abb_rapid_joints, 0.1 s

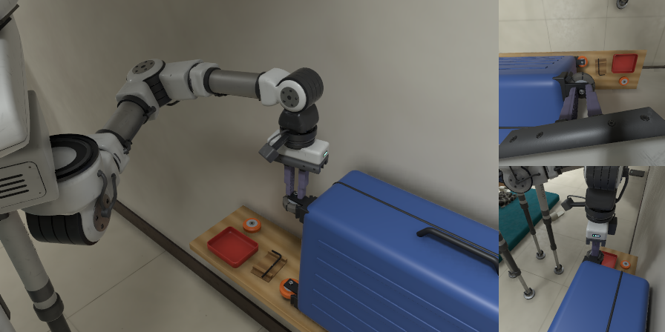R joints -57 99 75 117 75 98 84, 657 -18 343, 1 0 -100, -55 83 -1, 16. Torso joints 506. Base. Camera 285 -598 878, 34 75 -57, 90 -43 -2
MoveAbsJ [-57.5,99.3,75.2,117.3,75.3,98.1,84.3], vmax, fine, tool0;
g_MoveTo 15.8;
Set_torso [505.6];
Set_base [0.0,0.0,0.0];

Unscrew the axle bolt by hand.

MoveAbsJ [-57.5,99.6,75.4,117.3,75.2,98.0,116.1], vmax, fine, tool0;
Set_base [0.0,0.1,0.0];
